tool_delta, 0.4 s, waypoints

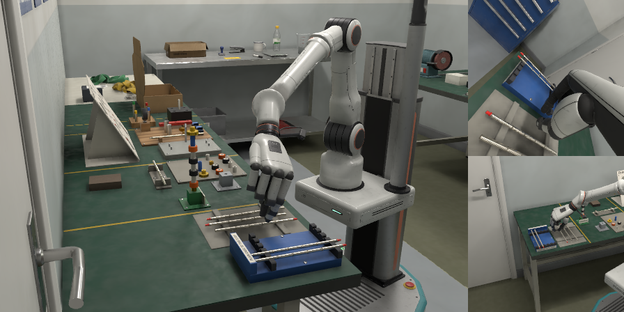R 85 530 1093, -24 96 -18, 24 -12 -96, 1, tips 21 50 176, 23 84 178, 9 61 104, -14 57 92, -30 55 84. Base. Camera 600, 0 33 94, 100 0 0

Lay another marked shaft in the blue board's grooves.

R496461518510491498501t500500500i500500500m500501501r500500501l500500500 B500500500
